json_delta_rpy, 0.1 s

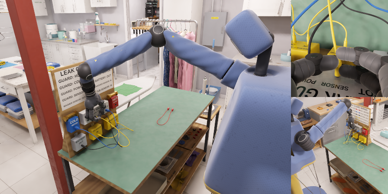R 880 77 213, 4 -19 -98, -3 98 -19, 0, tips 0 -13 159, 15 4 161, -15 10 161. Base. Camera -22 801 843, 54 -74 -40, -81 -58 -2

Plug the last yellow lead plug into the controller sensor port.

{}
